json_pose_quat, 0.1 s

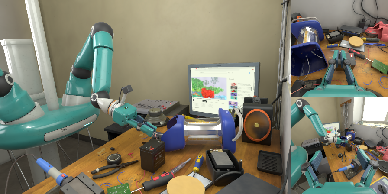R 420 -331 1024, 42 90 -7, 90 -43 -6, 96. L 637 -12 863, 93 0 -38, -3 -100 -5, 6. Camera 954 -471 1101, -56 80 -23, 83 56 -9
{"right": {"position": [0.420, -0.331, 1.024], "rotation": [0.384, -0.629, -0.374, -0.564], "gripper": 0.096}, "left": {"position": [0.637, -0.012, 0.863], "rotation": [0.014, -0.830, 0.025, -0.557], "gripper": 0.006}}

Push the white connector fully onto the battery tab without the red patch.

{"left": {"position": [0.642, -0.010, 0.860], "rotation": [-0.002, -0.785, 0.028, -0.619], "gripper": 0.003}}
